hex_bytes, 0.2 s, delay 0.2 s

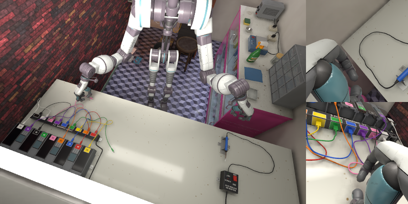R -489 1065 636, 6 100 -8, -74 -1 -68, 8, tips 24 38 133, 26 78 135, 8 55 92. L 611 902 424, 1 100 0, -84 1 54, 3, tips 24 -41 133, 27 -75 135, 9 -55 93. Base. Camera 1102, 4 86 50, 100 -5 0

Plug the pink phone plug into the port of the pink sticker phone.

7FE7858AA7E28146EDEF2800800800800800800800800800800800800800800800FA4800800800800800800800800800800800800
